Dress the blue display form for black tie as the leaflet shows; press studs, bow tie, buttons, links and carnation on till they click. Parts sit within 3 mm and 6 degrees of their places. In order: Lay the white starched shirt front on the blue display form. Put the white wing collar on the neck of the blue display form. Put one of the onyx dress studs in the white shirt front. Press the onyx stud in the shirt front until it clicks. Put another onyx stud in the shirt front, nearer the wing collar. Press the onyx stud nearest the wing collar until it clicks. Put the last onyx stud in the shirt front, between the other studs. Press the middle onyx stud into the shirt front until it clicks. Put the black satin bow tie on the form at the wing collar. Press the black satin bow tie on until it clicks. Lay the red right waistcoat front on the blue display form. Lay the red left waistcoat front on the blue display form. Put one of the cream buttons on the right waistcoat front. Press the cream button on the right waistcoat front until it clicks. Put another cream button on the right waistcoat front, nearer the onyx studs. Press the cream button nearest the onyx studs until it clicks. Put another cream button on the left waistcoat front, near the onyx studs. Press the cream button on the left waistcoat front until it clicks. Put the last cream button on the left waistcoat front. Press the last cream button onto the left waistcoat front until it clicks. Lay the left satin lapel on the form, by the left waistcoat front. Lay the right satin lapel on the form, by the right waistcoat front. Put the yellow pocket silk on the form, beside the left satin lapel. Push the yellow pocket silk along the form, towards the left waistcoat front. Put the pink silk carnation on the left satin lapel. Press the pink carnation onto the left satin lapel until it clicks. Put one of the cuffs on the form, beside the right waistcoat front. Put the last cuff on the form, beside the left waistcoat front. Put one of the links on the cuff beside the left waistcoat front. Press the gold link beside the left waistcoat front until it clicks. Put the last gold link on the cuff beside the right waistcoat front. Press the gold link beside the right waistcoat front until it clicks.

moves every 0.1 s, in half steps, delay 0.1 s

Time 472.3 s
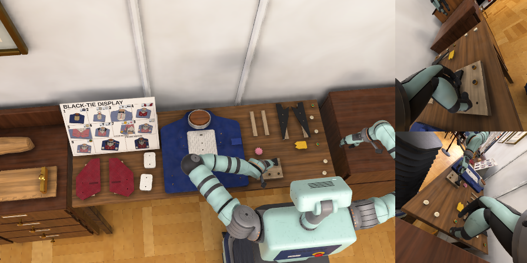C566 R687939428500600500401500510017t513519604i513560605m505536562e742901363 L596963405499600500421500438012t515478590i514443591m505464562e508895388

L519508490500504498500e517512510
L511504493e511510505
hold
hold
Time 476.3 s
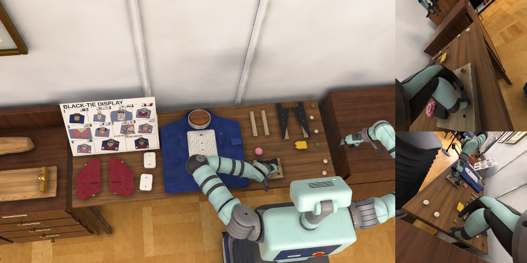C566 R687939428500600500401500510017t513519604i513560605m505536562e742901363 L601970403500600501419500442004t515474590i515452592m505463559e512902390

L498488498
L498486498
L500482498
L500478498
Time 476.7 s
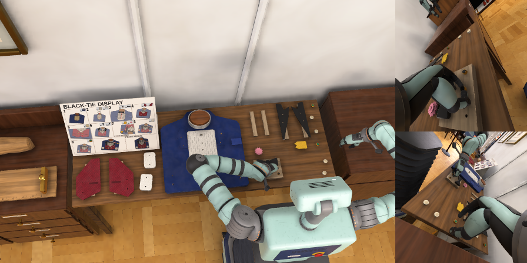C566 R687939428500600500401500510017t513519604i513560605m505536562e742901363 L601969403500600500419500442004t515474591i515452592m505464559e512901390

L498472498
L485472504500498500500
L466476514500494500500
L449480522500490500500
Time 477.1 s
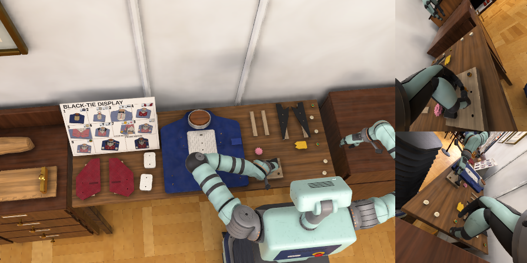C566 R687939428500600500401500510017t513519604i513560605m505536562e742901363 L600964404500600501419500441004t515474591i515452592m505464559e510896390

L434484529500488500500
L421488535500486500500
L415494538500484500500
L411496540500484500500e457468455
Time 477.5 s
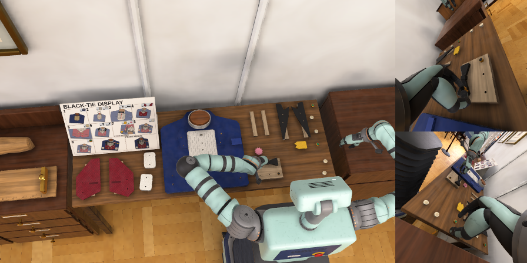C566 R687939428500600500401500510017t513519604i513560605m505536562e742901363 L587960410500600500424500435004t515474591i515452592m505464559e501890382

L409498542500484500500e465466458
L409498542500482500500
L408498544500482502500
L409498542500482502500
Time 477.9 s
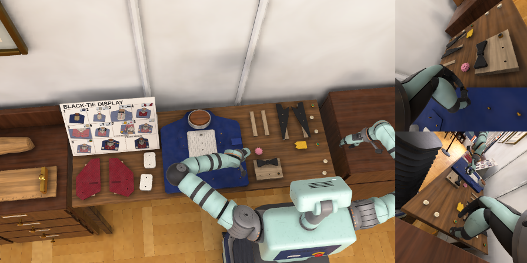C566 R687939428500600500401500510017t513519604i513560605m505536562e742901363 L567960420501600500434501425004t515474591i515452592m505464559e492883372

L409498542500484500500
L411498542502484500500
L415496540502484502500
L421496535500484502500
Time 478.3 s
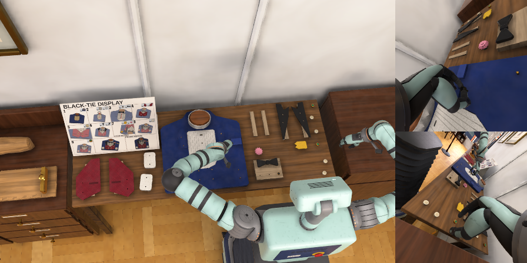C566 R687939428500600500401500510017t513519604i513560605m505536562e742901363 L547961430500600500444500417004t515474591i515452592m505464559e488879366

L430498532500486500500
L436502529500488500500
L443508526500490502500
L453512521502492502500
